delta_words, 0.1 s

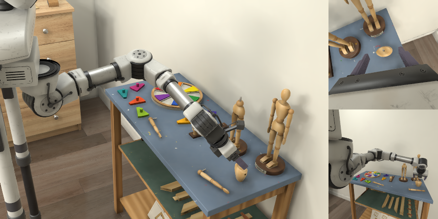R 285 888 1116, 60 77 23, 35 0 -94, 83. Base. Camera 993, 2 53 85, 100 -4 0

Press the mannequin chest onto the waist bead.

R right 2 down 5 away 1
